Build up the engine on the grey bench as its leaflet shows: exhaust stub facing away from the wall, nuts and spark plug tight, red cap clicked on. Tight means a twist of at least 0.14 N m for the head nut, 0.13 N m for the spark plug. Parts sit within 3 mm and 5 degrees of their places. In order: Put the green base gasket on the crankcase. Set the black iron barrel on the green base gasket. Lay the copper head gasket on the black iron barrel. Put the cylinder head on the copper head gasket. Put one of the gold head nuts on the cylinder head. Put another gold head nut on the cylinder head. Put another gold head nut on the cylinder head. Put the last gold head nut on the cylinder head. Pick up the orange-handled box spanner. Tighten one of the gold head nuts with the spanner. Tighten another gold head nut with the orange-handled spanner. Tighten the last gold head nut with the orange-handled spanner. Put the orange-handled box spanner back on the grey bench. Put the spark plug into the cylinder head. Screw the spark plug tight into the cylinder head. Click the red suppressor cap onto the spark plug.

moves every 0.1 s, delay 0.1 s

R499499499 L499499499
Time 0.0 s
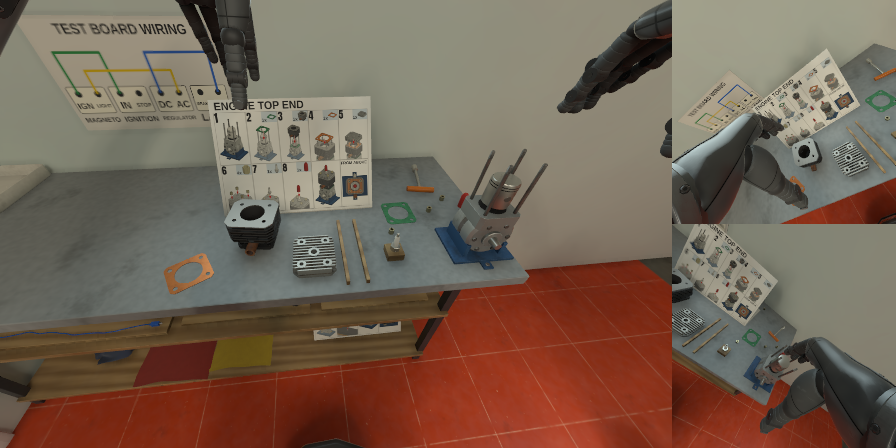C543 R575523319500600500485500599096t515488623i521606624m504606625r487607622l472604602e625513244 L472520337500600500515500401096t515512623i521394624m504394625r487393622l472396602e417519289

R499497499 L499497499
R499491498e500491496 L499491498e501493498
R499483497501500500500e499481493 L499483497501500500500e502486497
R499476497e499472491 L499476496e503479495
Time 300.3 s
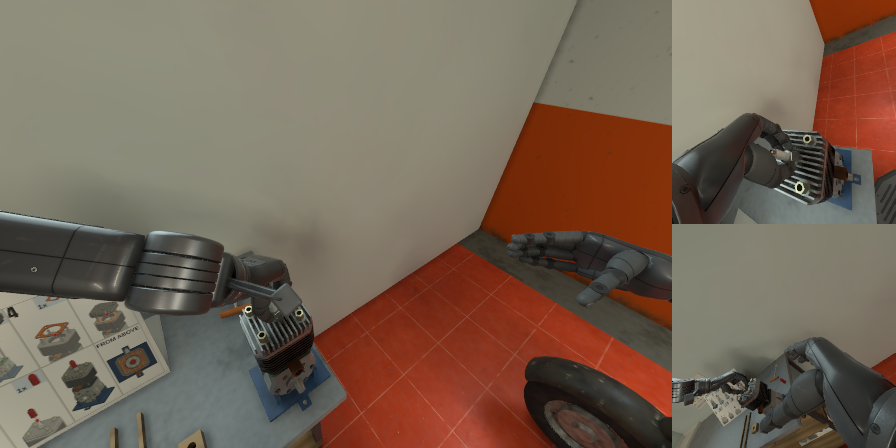C537 R575566312403518486486506599096t515488623i521606624m504606625r487607622l472604602e623512234 L473594314500600499464499407014t515468624i524440624m506438625r490457556l478458551e389521276

L499502500500540500500i498506498m500509495r500499500
L499501500500538499500
L499501500500538498500e488532503
L499501501500538498500e489546509
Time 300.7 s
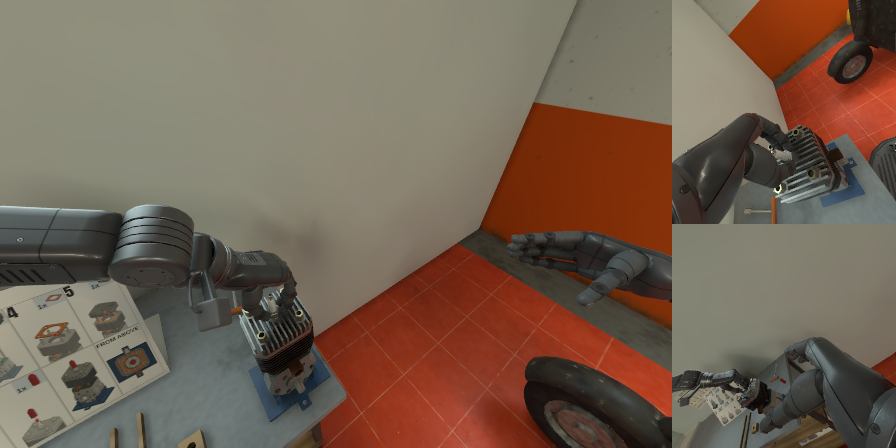C537 R575566312403518486486506599096t515488623i521606624m504606625r487607622l472604602e623512234 L472594314499600500420499440014t516468624i523440624m506439624r490457556l478458551e383524271

L499501501500541499500e494554515
L499501501500547500500e504558522
L499501500500554500500t499485495i499505499m500508497
L499501500499558499500
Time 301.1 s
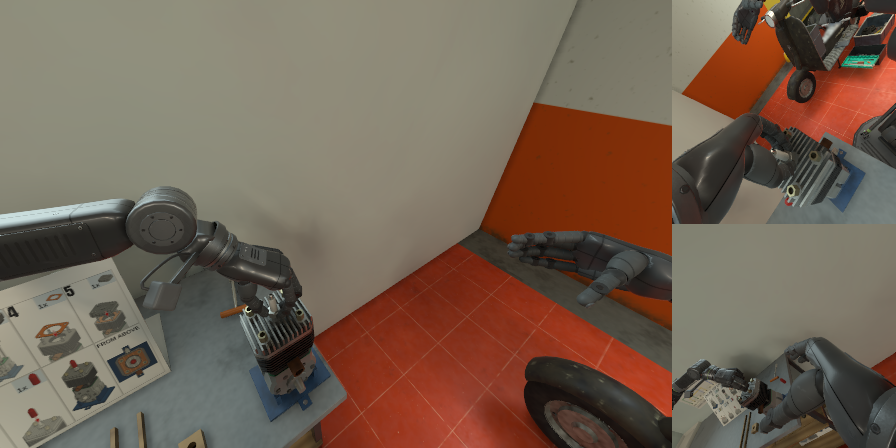C537 R575566312403518486486506599096t515488623i521606624m504606625r487607622l472604602e623512234 L473594314499600500400499490014t516468624i523441624m506439624r490457556l478458551e381543277

L500501500499561499500
L500501500499562500500e542510536
L500501500500563500500e546499533
L500501500500562500500e546494529
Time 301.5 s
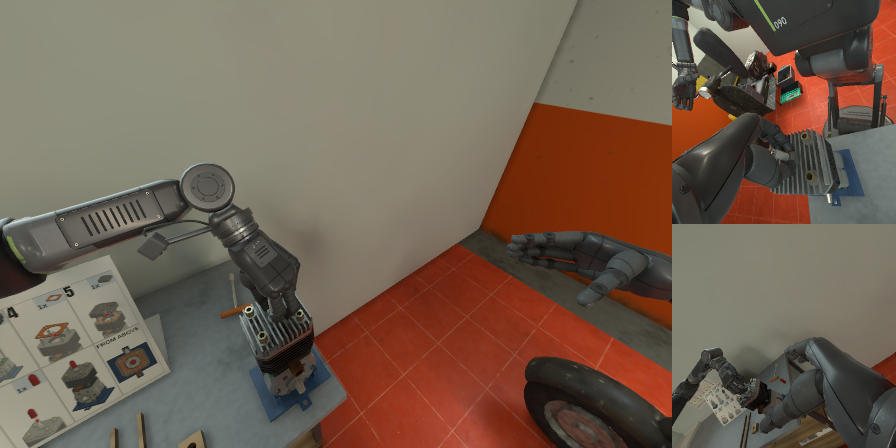C537 R575566312403518485486506599096t515488623i521606624m504606625r487607622l472604602e623512234 L472594314500600500423500564014t516468624i523440625m507439624r490457556l478458551e393552289

L500501499499562500500e548491526
L500501499499563500500e546477520
L500501499499563500500e544460513
L500501499500562500500e542453507
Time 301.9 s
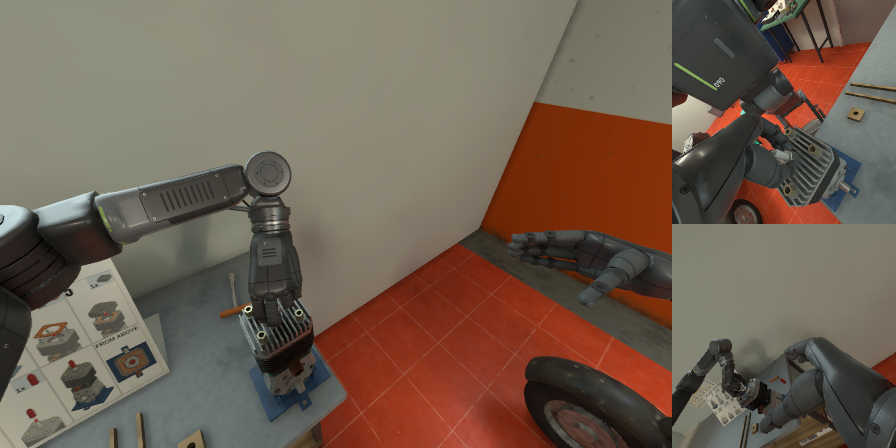C537 R575565312403518485486506599096t515488623i521606624m504606625r487607622l472604602e623512234 L472594314500600500495500600014t517468624i523440625m507439624r490457556l478458551e411547299

L500501499500562501500e536461503
L500501499500562501500t497485495m499507497e529470500
L499501499499558500500e519478498
L499501499499540500500
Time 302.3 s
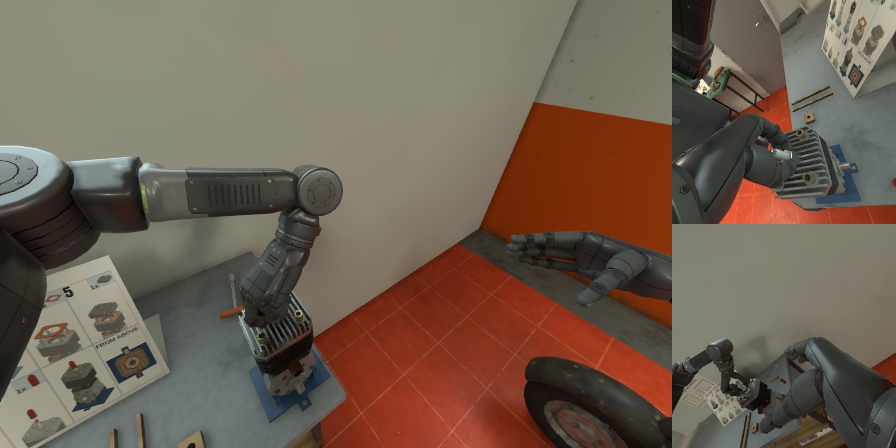C537 R575566312403518485486506599096t515488623i521606624m504606625r487607622l472604602e623512234 L472594314500600501576500565014t517468624i523440625m506439624r490457556l478458551e425530300

hold
L499501498500504500500
hold
hold
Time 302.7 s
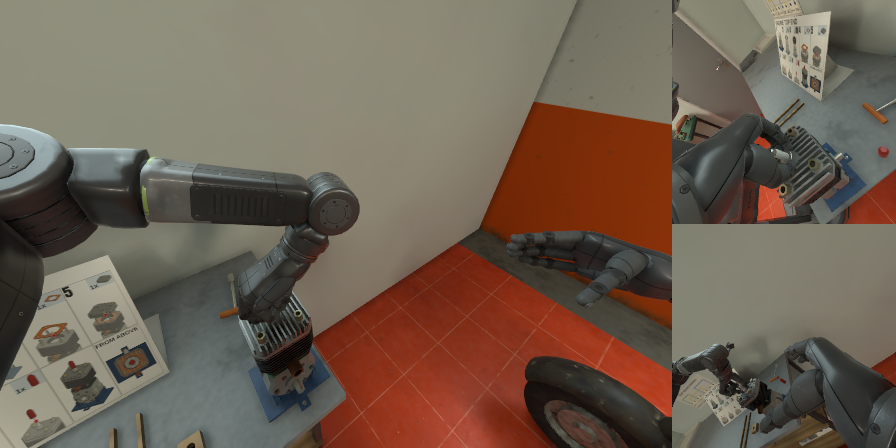C537 R575566312403518485486506599096t515488623i521606624m504606625r487607622l472604602e623512234 L472594314500600500590500544014t516468624i523440625m506439624r490457556l478458551e426528300

L499498498
L499496498t496486495
L499495498
L499496498
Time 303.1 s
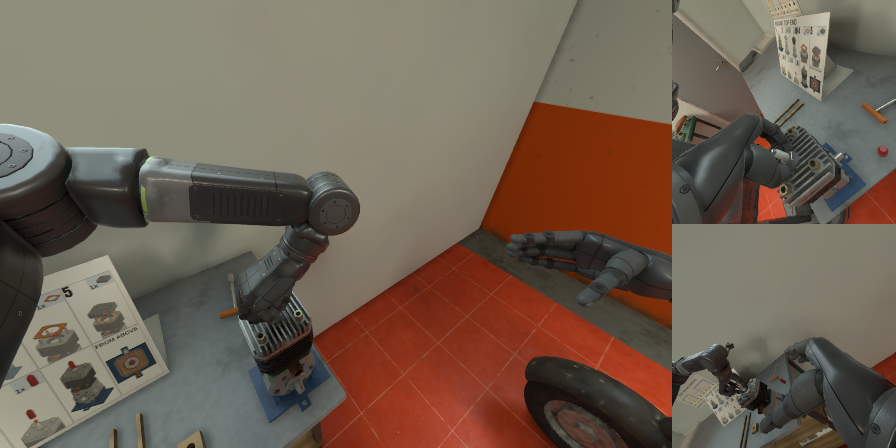C537 R575566312403518485486506599096t515488623i521606624m504606625r487607622l472604602e623512233 L472594314500600500590500543014t516468624i523440625m506438625r490457556l478458551e426528299

hold
hold
L500498498500498500500t498493498i500502499m500504498
L500499498500496500500t501500500i500499500m500501500
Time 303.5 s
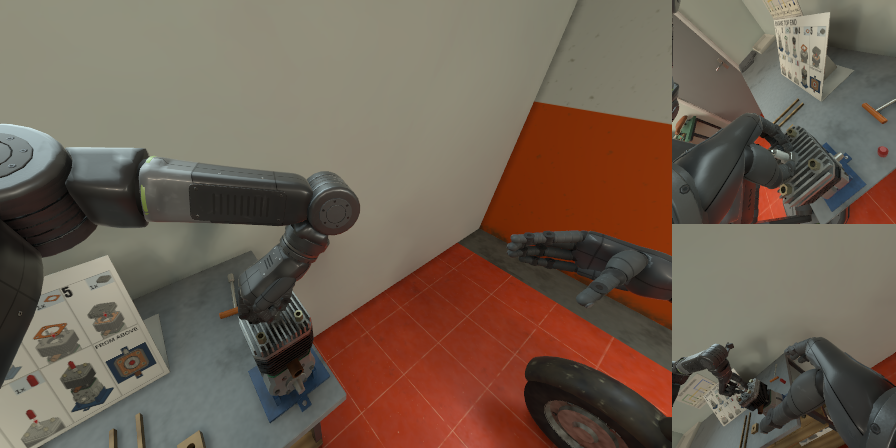C537 R575566312403518485486506599096t515488623i521606624m504606625r487607622l472604602e623512233 L472594314500600500590500544014t515468624i523440625m506438625r490457556l478458551e426528299

L500499498500492500500t500501500m500499500
L500499498500488500500t500502500i500499500m500499500
L499500498500479500500t499502500i500498500m500498500
L499500499500469500500t499503500i500498500m500497500e496503500
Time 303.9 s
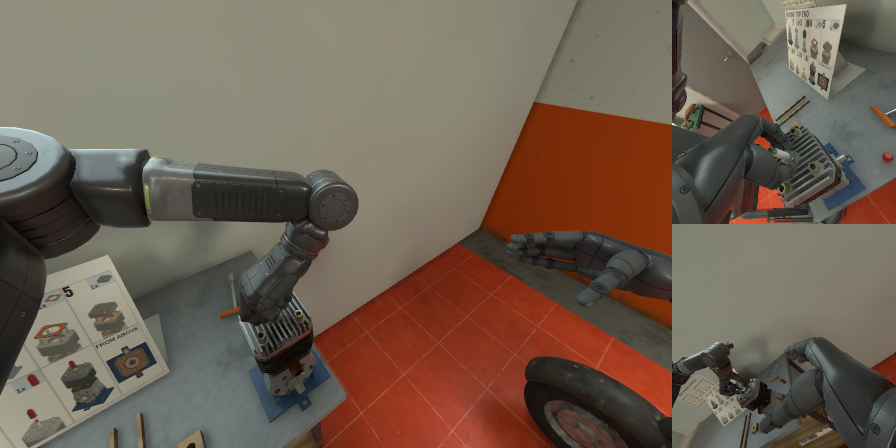C537 R575566312403518485486506599096t515488623i521606624m504606625r487607622l472604602e623512234 L472594314500600500584500555019t516471624i524438625m506436625r490457556l478458551e426529300

L499500499500455500500t499504500i499494500m500496500r500502503l501502502
L499499500500445499500i500494500m500496500r500501503l500501503e482503496
L498499500500439499500i500496500r500502506l501502505
L498499500500438499500l500501503e467500489
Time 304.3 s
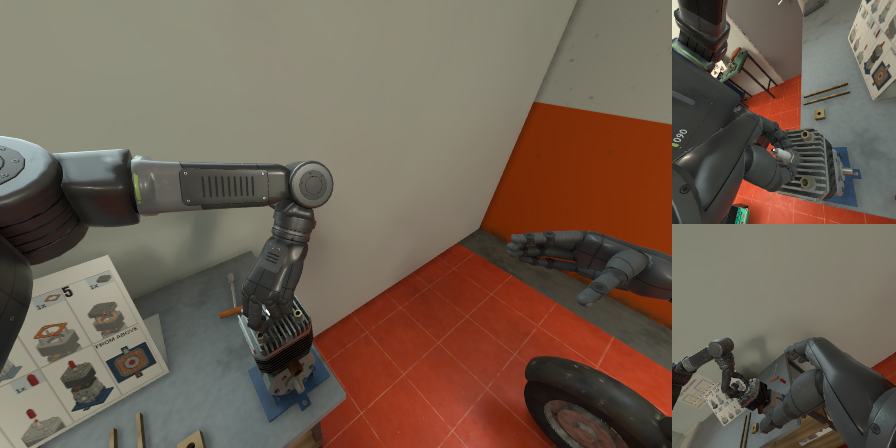C537 R575566312403518485486506599096t515488623i521606624m504606625r487607622l472604602e622512234 L472594314500600500535500594028t515474624i523431625m506432625r490458559l478459553e421531299

L498499499500438500500l500500502
L498499499500438500500r500500502l500500502
L499500500500438499500r500500502
L499499500501437499500r500500502
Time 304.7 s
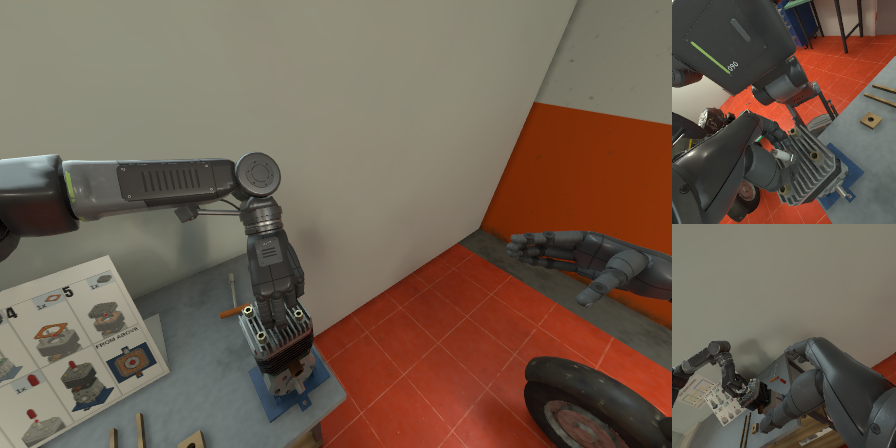C537 R575566312403518486486506599096t515488623i521606624m504606625r487607622l472604602e623512234 L472594314499600500444500583029t515475624i523431625m506431625r490459564l478460557e402532291

L499499499501438499500r500500502l501500501e457490465
L499498499501437499500l501500501
L499499499501437499500e475469461
L499498499501440499500r500501501l500500501
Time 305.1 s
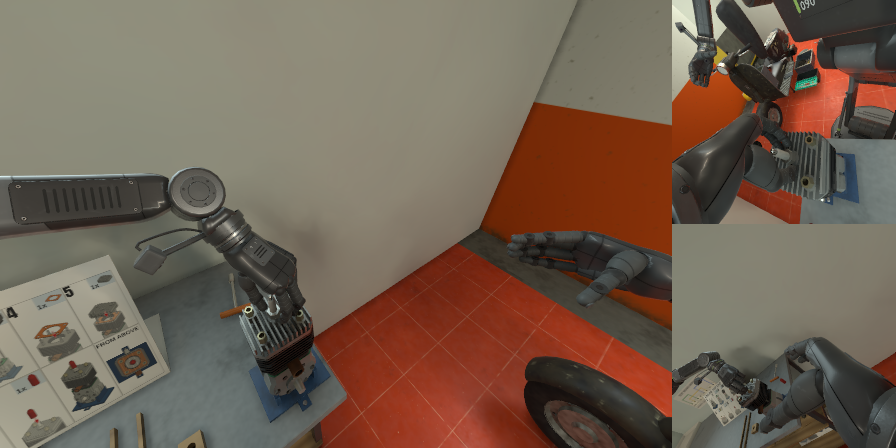C537 R575566312403518485486506599096t515488623i521606624m504606625r487607622l472604602e623512234 L472594314499600499403499524029t515475624i523431625m506431625r490459565l479460558e391528282

L499498499501452499500l500501501e505451471
L500498499501464499500
L500500499501473500500
L499500500500475500500
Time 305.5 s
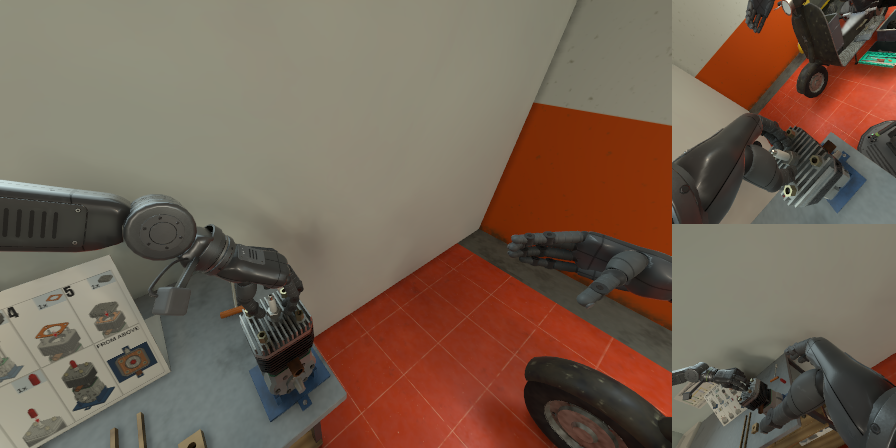C537 R575566312403518485486506599096t515488623i521606624m504606625r487607622l472604602e623512234 L473594314500600500409500459029t515475624i523431625m506431625r490460566l478461560e394507269

L498500500500476500500e542455487
L498499500500479500500e533468490
L498499499500483500500e520483494
L498499500500486500500e510492497
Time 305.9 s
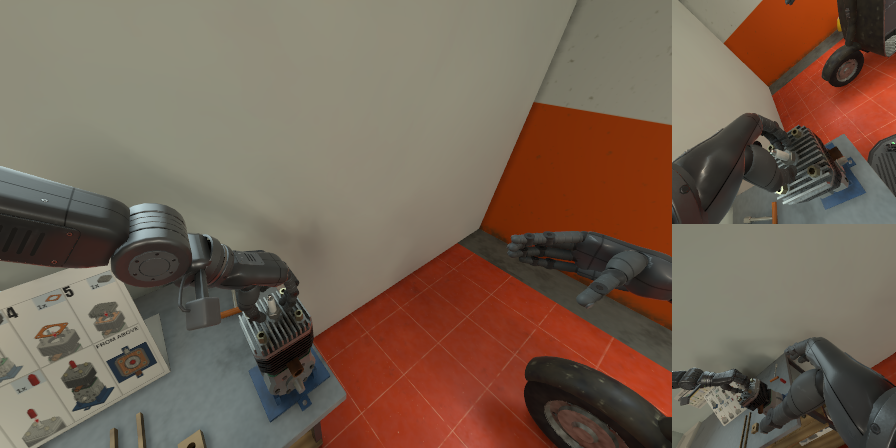C537 R575566312403518485486506599096t515488623i521606624m504606625r487607622l472604602e623512234 L472594314500600500423500436029t515475624i523431625m506431625r490460566l478461560e405494265

L498500500500486500500e506496499
L499500501500486500500
L500499501500486500500e486513506
L500499501500486500500e482517507
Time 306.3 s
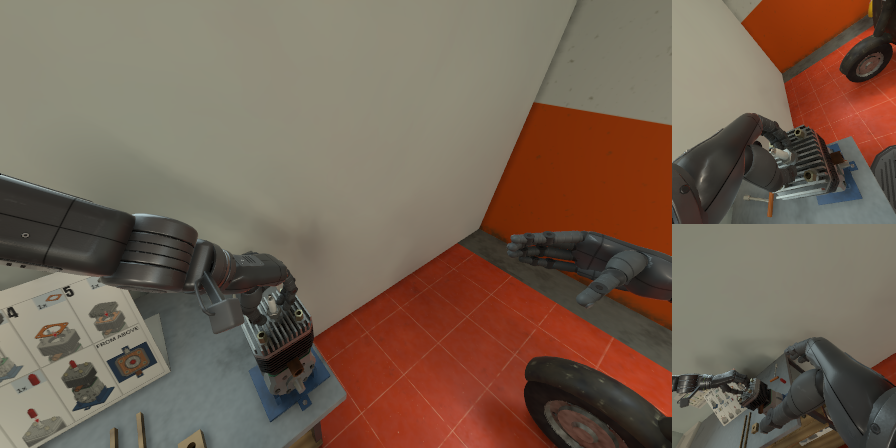C537 R575566312403518485486506599096t515488623i521606624m504606625r487607622l472604602e623512234 L472594314500600500436500423029t515475624i523431625m506431625r490460566l478461560e404496266

L499499501500486500500
L499500501500485500500
L499499500500474500500
L499500500500460500500
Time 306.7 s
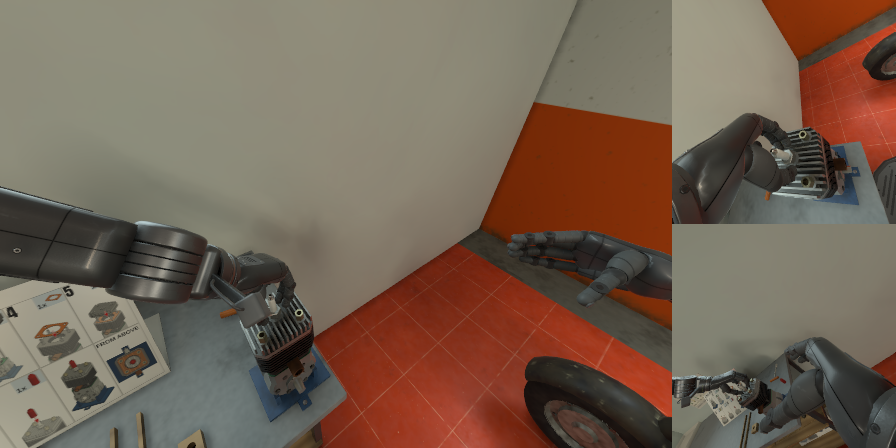C537 R575565312403518486486506599096t515488623i521606624m504606625r487607622l472604602e623512234 L472594314500600499456499410029t515475624i523431625m506431625r490460566l478461560e402499268

L499500500500448500500e539491520
L499500501500442500500
L500499501501438500500e550501530
L500500501500437501500e536523539
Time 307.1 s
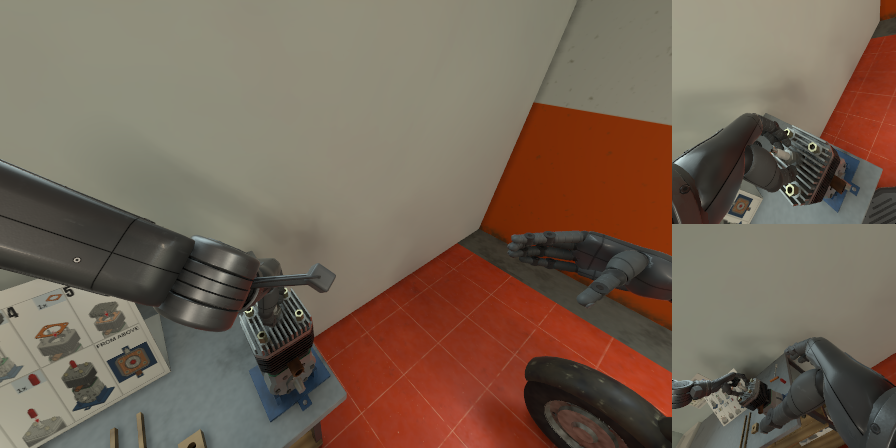C537 R575566312403518486486506599096t515488623i521606624m504606625r487607622l472604602e623512234 L472594314501600500518500402029t515475624i523431625m506431625r490460566l478461560e413497274

L498501500499436501500
L497501499499437500500
L498500499500437500500
L500500499499437500500
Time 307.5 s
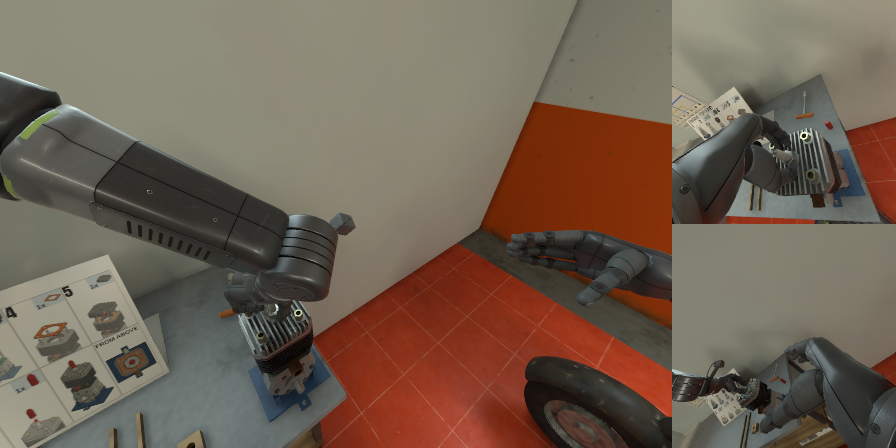C537 R575565312403518485486506599096t515488623i521606624m504606625r487607622l472604602e623512234 L472593314500600501586500449029t515475624i523431625m506431625r490460566l478461560e427503286

L500500499499439500500e529507510
L499500499499440501500e543487493
L498500500500450500500e551476481
L500499502501470500500e538482484
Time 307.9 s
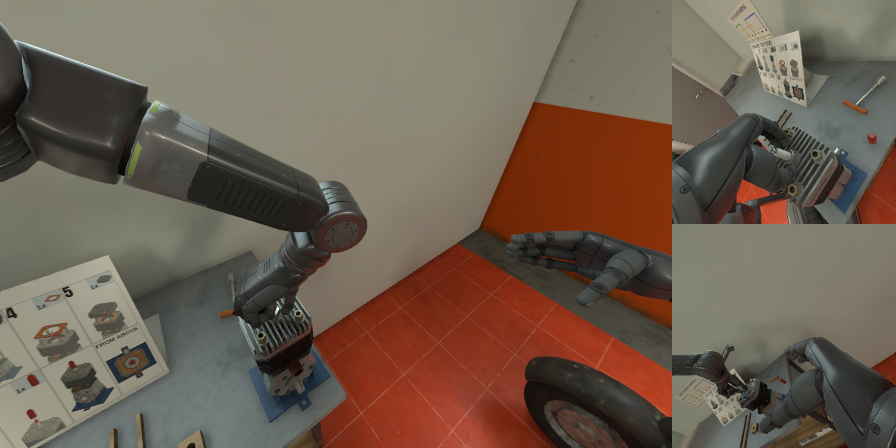C537 R575566312403518485486506599096t515488623i521606624m504606625r487607622l472604602e623512233 L472594314499600499596501528029t515475624i523431625m506431625r490460566l478461560e440504288

L500498500
L498499499499499499500
L497500500
Li500501500m500501500
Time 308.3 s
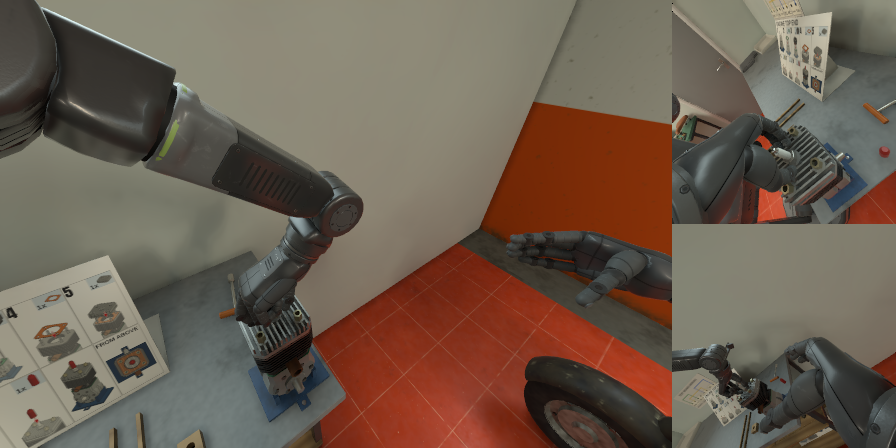C537 R575566312403518485486506599096t515488623i521606624m504606625r487607622l472604602e622512234 L472594314500600500590500544029t515475624i523431625m506431625r490460566l478461560e448500285

L500500501500501500500t500496500i500505500m500505500
L500499500500502500500
L500499500500504500500i500505500m500505500e498501501
L499499500500507500500t500497500i500505500m500505500e495502502
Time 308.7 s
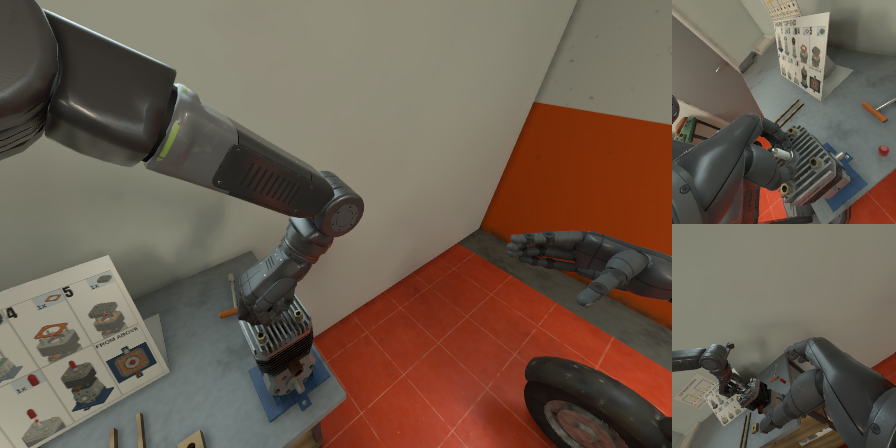C537 R575566312403518485486506599096t515488623i521606624m504606625r487607622l472604602e622512234 L472594314500600500591500541020t515471624i523436625m506436625r490460566l478461560e448500285

L498500499500515500500t500497500i500505500m500505500e489504504
L498500499500524500500t500497500i500499500m501500500e482506506
L498500500500539500500t500495499i500502499m500502499r500500499e470512510
L499500501500552500500t501487496i499506498m500504498r500500497l501499498e468508506
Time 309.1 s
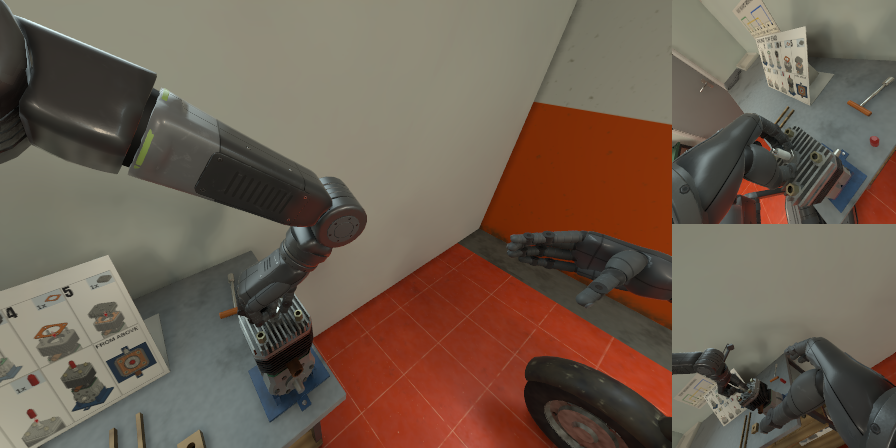C537 R575566312403518485486506599096t515488623i521606624m504606625r487607622l472604602e622512234 L472594314500600500598500519018t515471625i524437626m507439625r490460566l478461560e444501286

L499500501500561500500t501482494i499510497m499508496
L499499500500563499500r500500497l501499497e464500494
L499499500501562499500t501483495i499510497m500508497r500500497e454505493
L499499501501563499500i498510497r500500497l500500498
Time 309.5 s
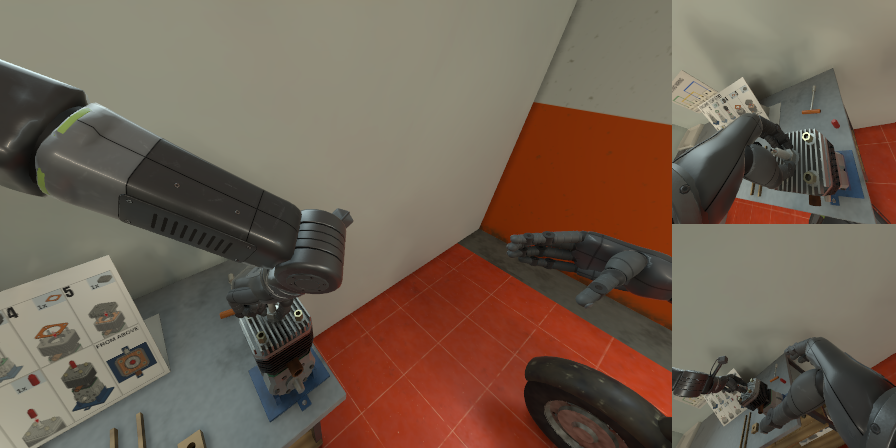C537 R575566312403518485486506599096t515488623i521606624m504606625r487607622l472604602e623512234 L472594314500600499582500442014t515468624i524438625m506440624r490460563l479460557e431503287

L499499501501563500500r500500497l500500498
L500499501500564500500r500500497l500500498e439512479
L500499500500562500500
L500499500500560500500t502483494r500499497l500499498e444518473
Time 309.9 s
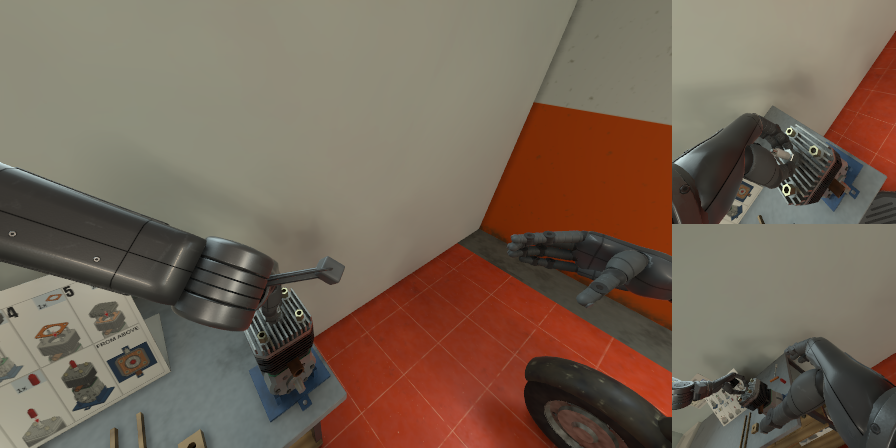C537 R575566312403518486486506599096t515488623i521606624m504606625r487607622l472604602e623512234 L472594314500600499510499401014t514468624i524439625m506440625r490460559l479460554e409507281

L500499500500553499500
L500499499500544499500
L500500499500538499500r500499499l500499498e481507485
L500499499500536500500
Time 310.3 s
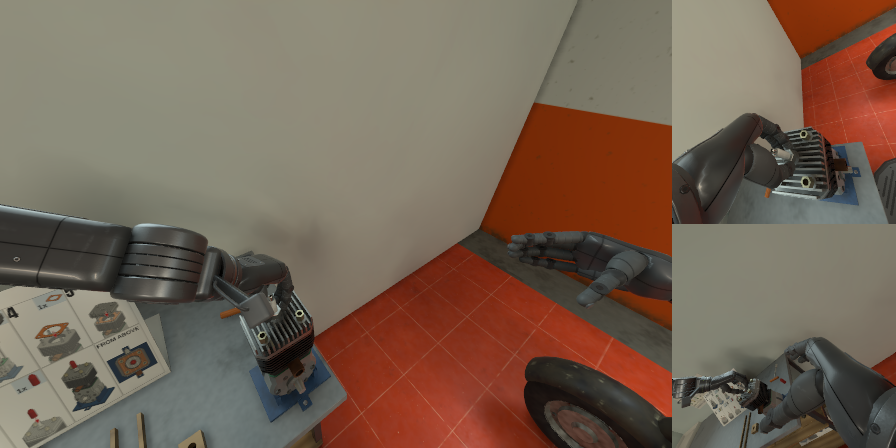C537 R575566312403518486486506599096t515488623i521606624m504606625r487607622l472604602e623512234 L472594314500600499446499416014t515468624i524439625m506440625r490459557l478459552e391513272

L501499499500535500500e484521498
L501499499500534499500r500498499e478541505
L500499499500533499500e478553509
L500499499500536500500e485556513
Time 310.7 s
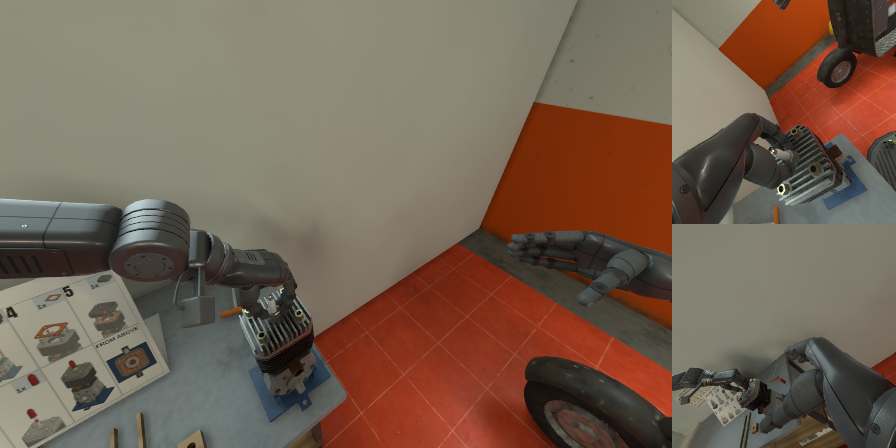C537 R575566312403518485486506599096t515488623i521606624m504606625r487607622l472604602e623512234 L472594314500600500414500449014t514469624i523440625m506441625r490458556l478458551e385521270

L500499499500541500500t503483494i499508497m499506497e495560519
L499499499499548500500t503488496i499506498m499504498e505557524
L499499499499554500500t503486496
L500499499500560500500i499507498
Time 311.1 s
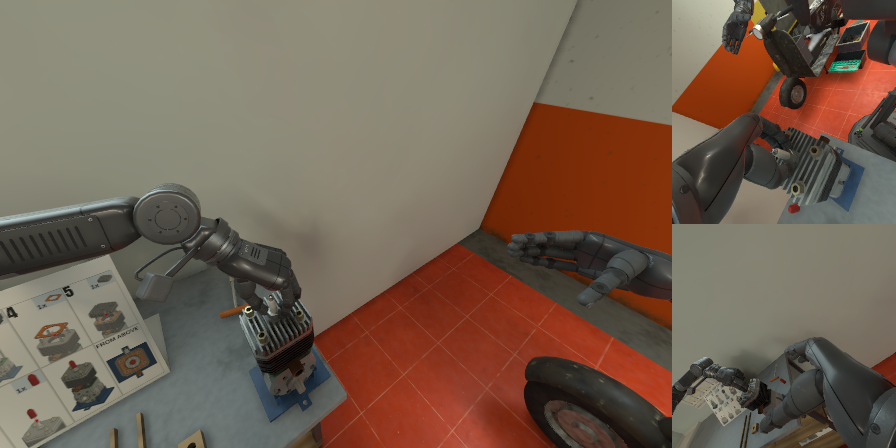C537 R575565312403518486486506599096t515488623i521606624m504606625r487607622l472604602e623512234 L472594314500600500401500514014t515469624i524438625m505441625r490457556l478458551e384547280

L500499498500563500500
L499499498500564500500t501485495i499509497m500505498e546507537
L499499498500564500500t501483495i498510497m500506498e548496533
L499499498500565500500t501482494e549492529
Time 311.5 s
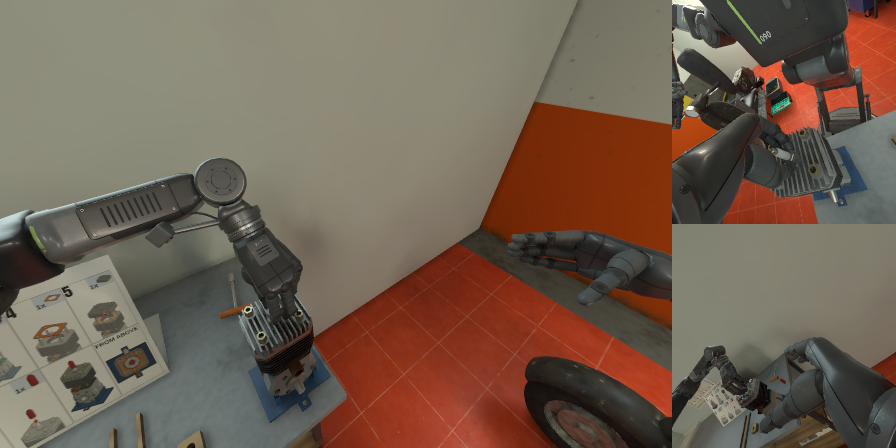C537 R575565312403518485486506599096t515488623i521606624m504606625r487607622l472604602e623512233 L472594314500600500436500577014t515469624i524439625m505441624r490457556l478458551e395551290

L499499499501564501500e549482524
L499500499501564501500e548464517
L499499499501563501500e544452509
L498499499501564501500e541457505
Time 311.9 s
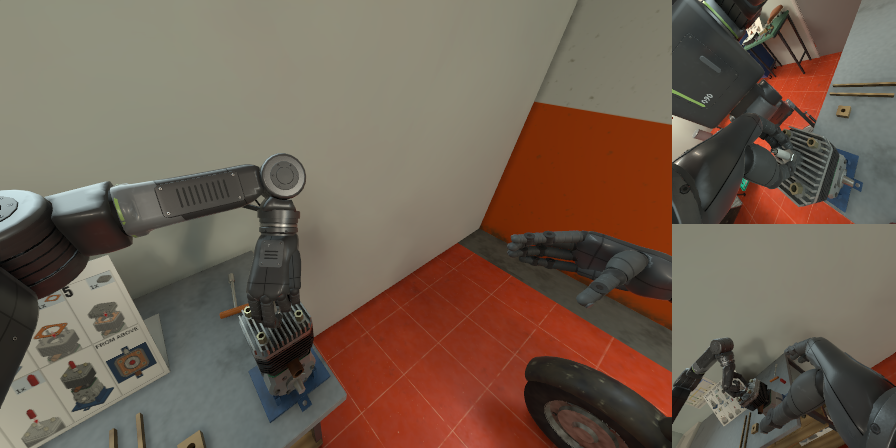C537 R575566312403518485486506599096t515488623i521606624m504606625r487607622l472604602e623512233 L472594314501600499516500599014t516469624i523439626m505441625r490457556l478458551e413544299

L498499499501564501500e533466501
L498499500501564501500e523476499
L498499500501548501500
L498499500501524501500
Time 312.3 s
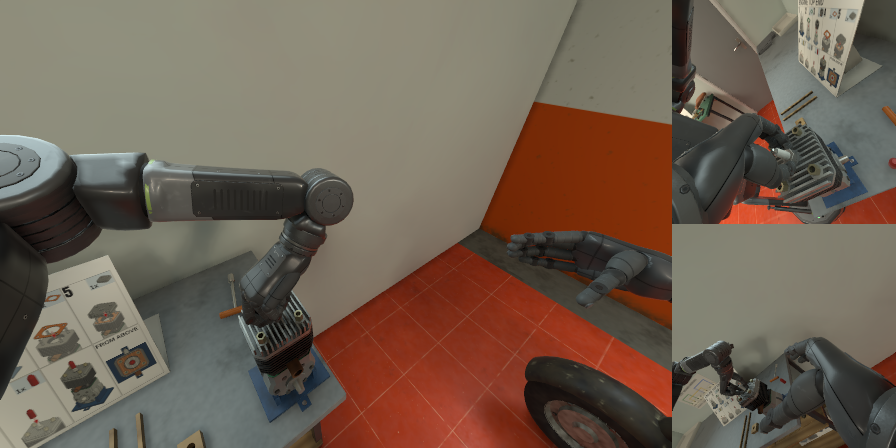C537 R575566312403518485486506599096t515488623i521606624m504606625r487607622l472604602e623512234 L472594314501600499585500553014t516468624i524439626m505441625r490457556l478458551e425531300

hold
hold
Lt500487496i499508497m501503499
L499499500501499500500t500492498i499505498m500502499
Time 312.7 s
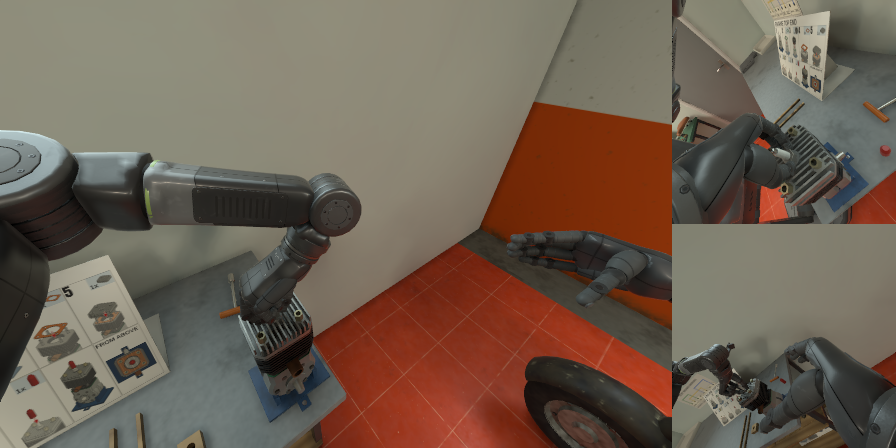C537 R575566312403518485486506599096t515488623i521606624m504606625r487607622l472604602e623512234 L472594314500600499590501543014t516468624i523439626m506441625r490457556l478458551e426530300

L499499500501497500500t500498500i500501500m500501500
L498499500501495500500t500501500i500499500m499500500
L498499500500492500500t500501500i500499500m500499500
L499500500500486500500t500501500i500498500m500498500
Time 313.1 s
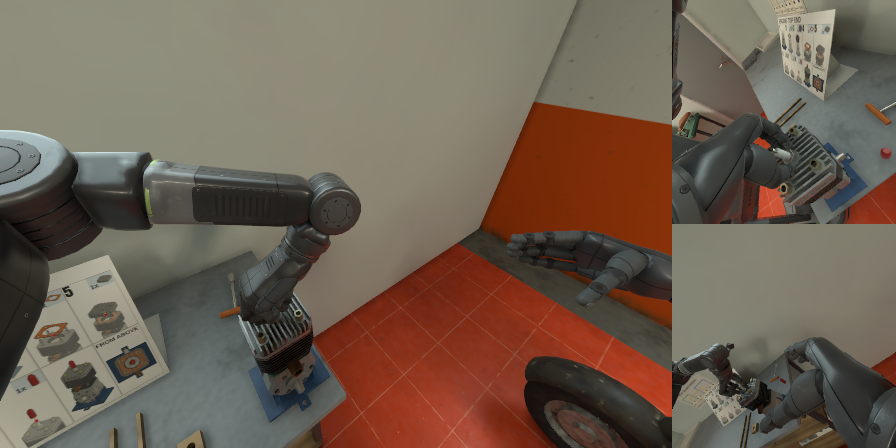C537 R575566312403518485486506599096t515488623i521606624m504606625r487607622l472604602e623512234 L472594314500600500588500547017t515471624i524437626m505440625r490457556l478458551e426530300

L499500500500477500500t501502500i500497500m500497500e498501500
L499500500501466499500t501505500i500494500m500493500r500501502l500501501
L498499500501453500500t500506500m500493500r500503503l501503503e488503498
L498500500500443499500t500503500m501495500r500502506l501502505e479503495
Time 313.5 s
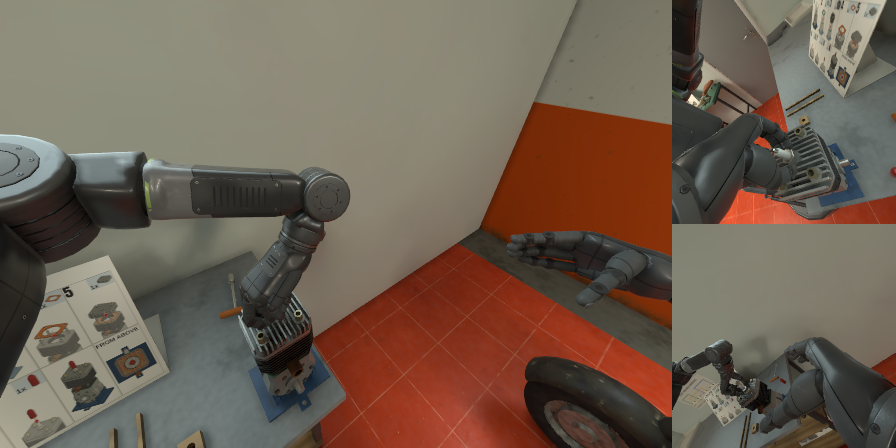C537 R575566312403518486486506599096t515488623i521606624m504606625r487607622l472604602e623512234 L472594314500600500566500575025t516474624i524433626m505435625r490458557l478459551e424531300

L498499500500439499500r500501504
L498499500500438499500t500499500l500500502e465501488
L498499499500437500500r500500502l500500503
L499499500500437500500e458495478
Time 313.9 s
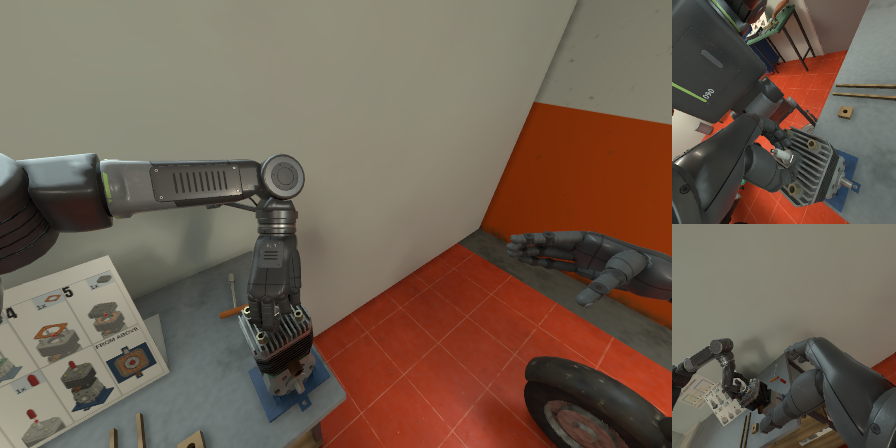C537 R575566312403518485486506599096t515488623i521606624m504606625r487607622l472604602e623512234 L472594314500600500490500599030t515476624i524431626m506432625r490459562l478461556e414532297

L499499499500438499500r500500502l500500503e453501474
L499499499500437499500r500500502
L499499499501438499500r500500502
L499499499501438499500r500500502e465480462
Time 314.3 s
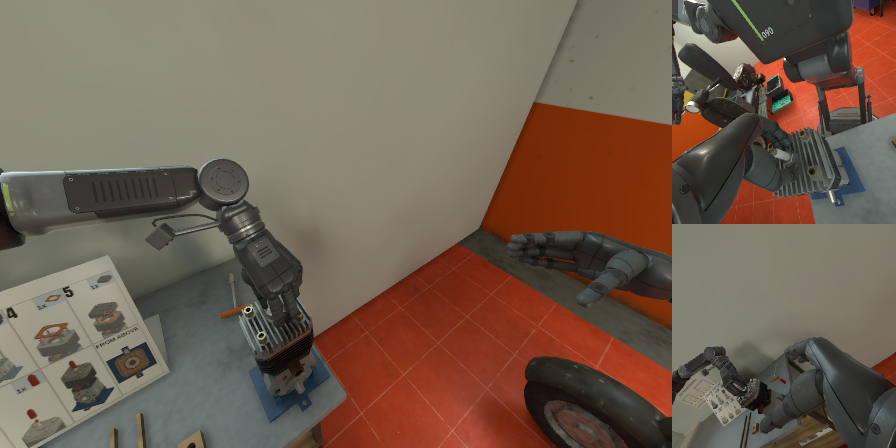C537 R575566312403518486486506599096t515488623i521606624m504606625r487607622l472604602e623512234 L472594314499600499419499558029t516475624i524431626m506432625r490460564l478461559e397532288

L499499499501439499500
L500498499501442499500e493454465
L500498499501453499500
L500499499501464500500
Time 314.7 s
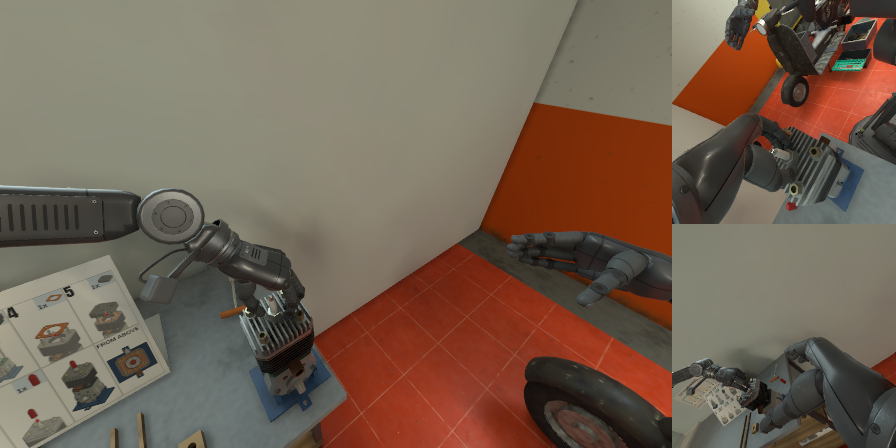C537 R575566312403518485486506599096t515488623i521606624m504606625r487607622l472604602e623512234 L472594315500600499403499475029t516475624i524431626m506432625r490460566l478461559e389516272

L500500499501470500500e536445483
L499500500501471500500e549442484
L498499500500475500500e541457487
L498499499500482500500e524477493
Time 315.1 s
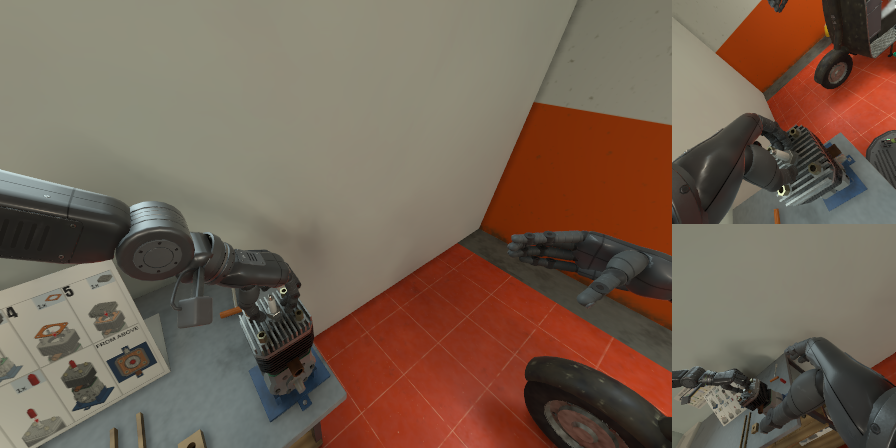C537 R575566312403518485486506599096t515488623i521606624m504606625r487607622l472604602e623512234 L472594314500600500418500443029t516475624i524431626m506432625r490460566l478461559e400500267

L498499499500486500500e511490496
L498500500500486500500
L499500501500486500500e496504502
L500499501500486499500
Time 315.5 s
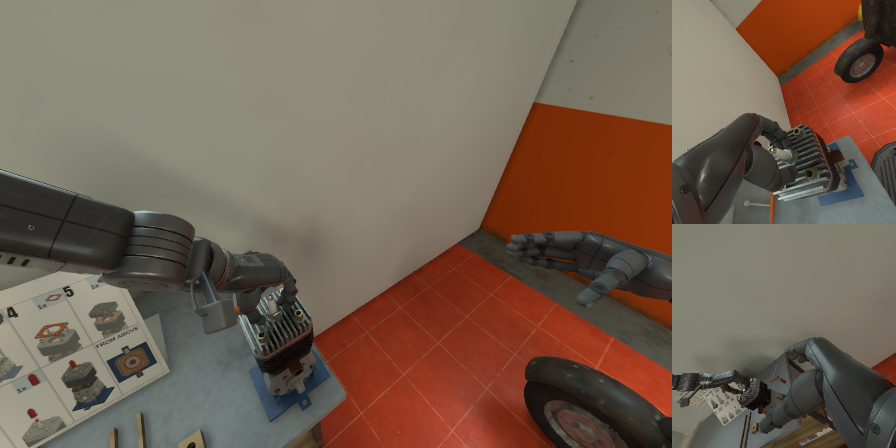C537 R575566312403518485486506599096t515488623i521606624m504606625r487607622l472604602e623512234 L472594314499600500430499428029t516475624i524431626m506432625r490460566l478461559e407493265

L499499501500486499500e479519507
L498499501500486500500e485516507
L499500501500487500500
L499499501500477500500
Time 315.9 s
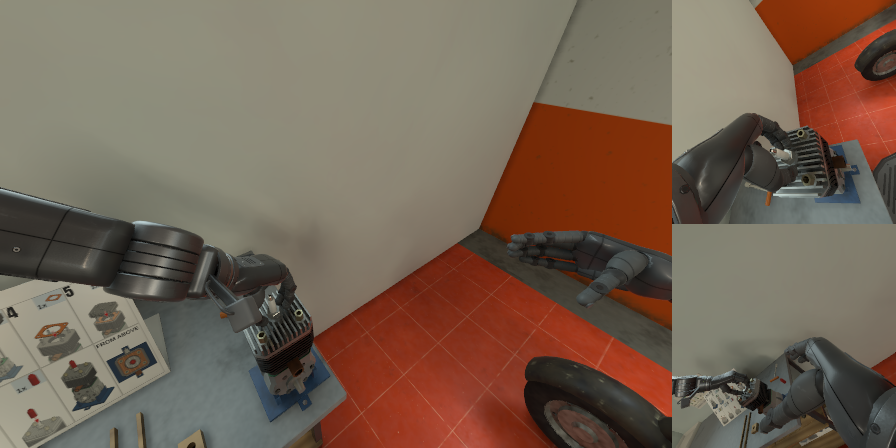C537 R575565312403518485486506599096t515488623i521606624m504606625r487607622l472604602e623512234 L472594314500600500447500415029t516475624i524431626m506432625r490460566l478461559e400500268

L499500500500462500500
L500499500500450500500e538490519
L500500500500443500500
L500499501500439500500e557491524
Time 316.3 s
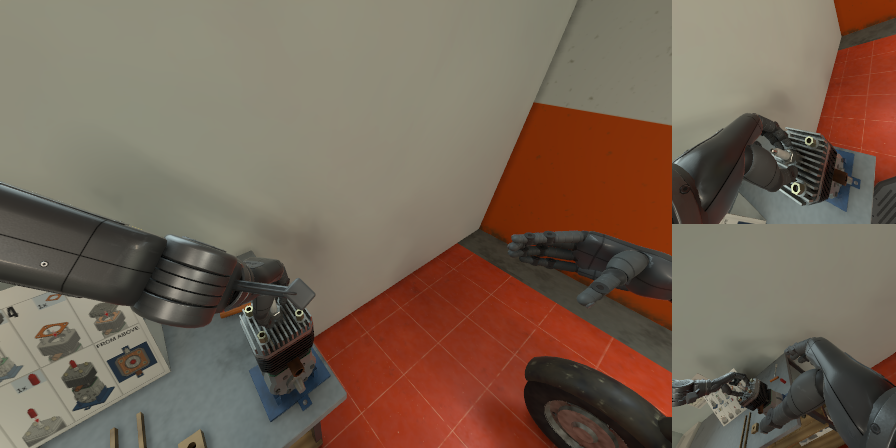C537 R575566312403518486486506599096t515488623i521606624m504606625r487607622l472604602e623512234 L472594314500600500504500400029t516475624i524431626m506432625r490460566l478461559e412498274

L499500500500437500500e541516535
L498500500500437501500e532527538
L497502499499436501500
L498501500499438500500
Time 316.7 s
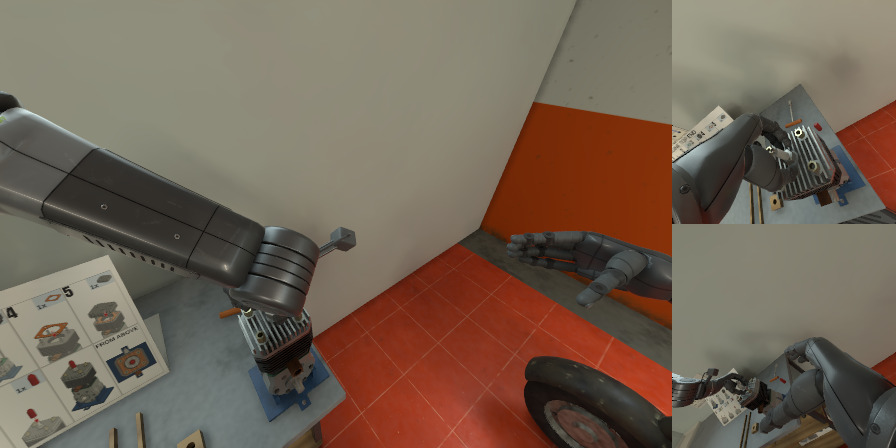C537 R575566312403518485486506599096t515488623i521606624m504606625r487607622l472604602e623512234 L472594314500600501578500437029t516475624i524431626m506432625r490460566l478461559e426504286

L500500500499438500500
L500500499499438500500e529506509
L499501498499440501500e543487493
L498500499499447501500e555473480
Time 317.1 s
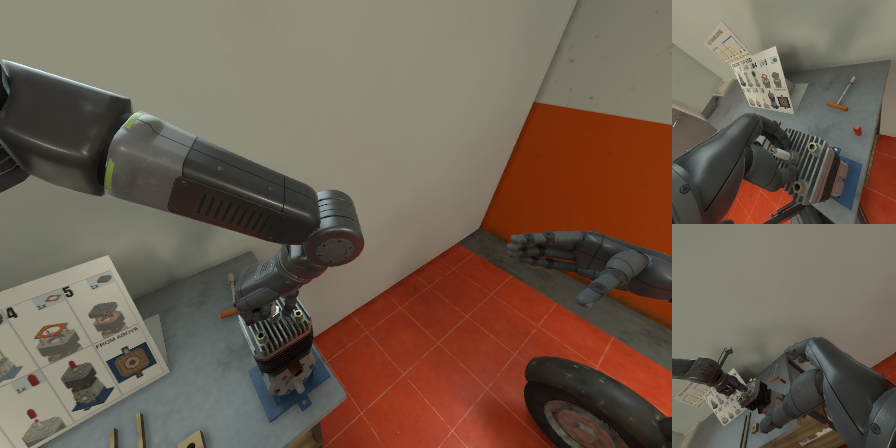C537 R575566312403518485486506599096t515488623i521606624m504606625r487607622l472604602e623512234 L472594314500600500600500505029t516475624i524431626m506432625r490460566l478461559e434507290

L499498501501467500500e542478481
L500497501501487499500
hold
hold
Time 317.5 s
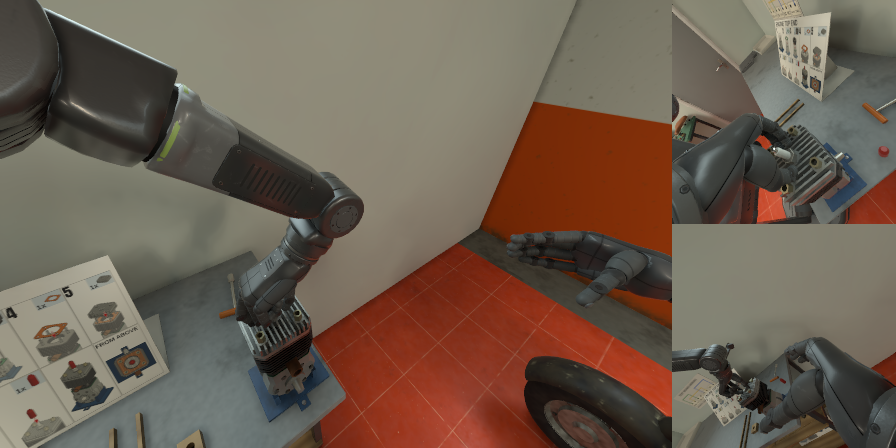C537 R575566312403518485486506599096t515488623i521606624m504606625r487607622l472604602e622512234 L472594314499600500590500544029t516475624i524431626m506432625r490460566l478461559e448500285

hold
hold
L500500500
L501500500
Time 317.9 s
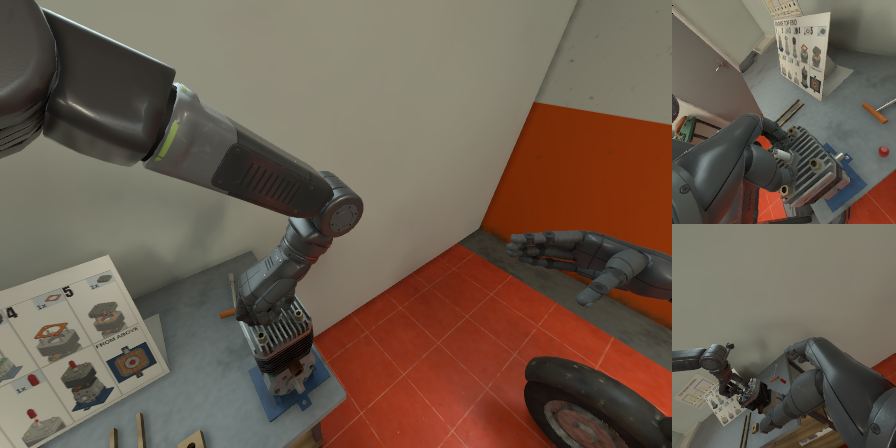C537 R575566312403518485486506599096t515488623i521606624m504606625r487607622l472604602e623512234 L472594314500600500590500543029t516475624i524431626m506432625r490460566l478461559e449500285

hold
hold
hold
Lt499497500i500504500m500503500
L499500500500502500500t499495500i500506500m500505500
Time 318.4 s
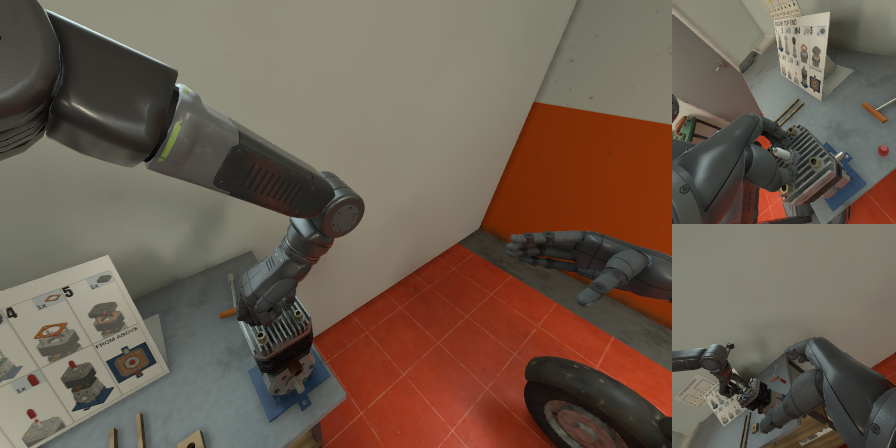C537 R575566312403518485486506599096t515488623i521606624m504606625r487607622l472604602e623512234 L472594314500600500590500543029t515475624i524431626m506432625r490460566l478461559e449500285

L499500500500504500500t500495500i500506500m500505500e498502502
L499500500500508500500t500495500i500506500m500505500e494502503
L498499500500516500500t500496500i500502500m500505500e488504505
L498499500500527500500t500496500m500503500e480507507
